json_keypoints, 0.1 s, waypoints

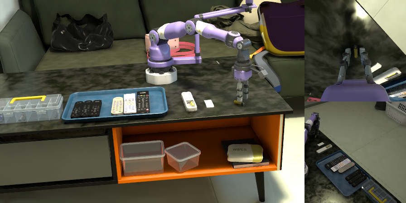R 339 323 34, 0 0 -100, 73 -69 0, 25. Camera 1874 63 675, -92 -6 -39, -3 100 -6
{"arm": {"points": [338.8, 323.0, 154.5, 322.5, 338.3, 34.5, 354.9, 307.7, 34.5]}}

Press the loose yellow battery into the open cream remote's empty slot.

{"arm": {"points": [341.5, 323.2, 136.5, 324.6, 338.1, 16.6, 356.7, 308.0, 16.4]}}
